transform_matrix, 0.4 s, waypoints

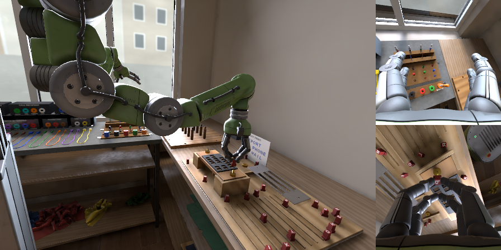R 536 -266 141, 0 -1 -100, -66 75 0, 8, tips 18 -13 147, 18 11 147, -18 6 146, -18 -6 146. L 499 572 352, 59 52 -62, 78 -57 26, 126, tips 18 74 147, 18 -74 147, -18 -74 147, -18 74 147. Base. Camera 3 -591 425, 65 71 -27, 75 -66 5
right matrix: -0.748 -0.664 -0.003 0.536 -0.664 0.748 -0.008 -0.266 0.007 -0.004 -1.000 0.141; gripper: 0.008; thumb: 0.018 -0.013 0.147; index: 0.018 0.011 0.147; middle: -0.018 0.006 0.146; ring: -0.018 -0.006 0.146
left matrix: 0.220 0.779 0.588 0.499 0.631 -0.573 0.523 0.572 0.744 0.256 -0.617 0.352; gripper: 0.126; thumb: 0.018 0.074 0.147; index: 0.018 -0.074 0.147; middle: -0.018 -0.074 0.147; ring: -0.018 0.074 0.147
base: 0.000 0.000 0.000

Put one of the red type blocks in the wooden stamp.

right matrix: -0.368 -0.930 0.005 0.582 -0.930 0.368 -0.004 -0.205 0.002 -0.006 -1.000 0.135; gripper: 0.000; thumb: 0.018 -0.007 0.145; index: 0.018 0.001 0.144; middle: -0.018 0.001 0.143; ring: -0.018 -0.001 0.143
left matrix: 0.219 0.778 0.589 0.499 0.631 -0.573 0.522 0.572 0.744 0.258 -0.617 0.352
